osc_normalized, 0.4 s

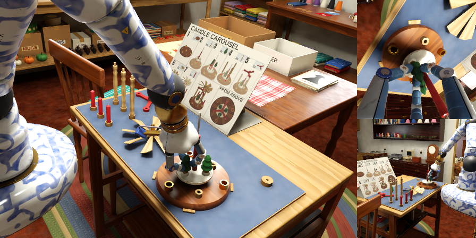R 461 -140 97, 36 11 -93, 88 29 37, 18, tips 0 -17 146, 15 8 146, -15 8 146. Base. Camera 82 -640 606, 48 70 -52, 85 -52 9

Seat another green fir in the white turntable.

[0.000, 0.000, 0.000, 0.000, 0.000, 0.000, 0.66, 0.000, -0.050, 0.013, 0.045, 0.028, 0.013, -0.045, 0.032, 0.013, 0.000, 0.000, 0.000]
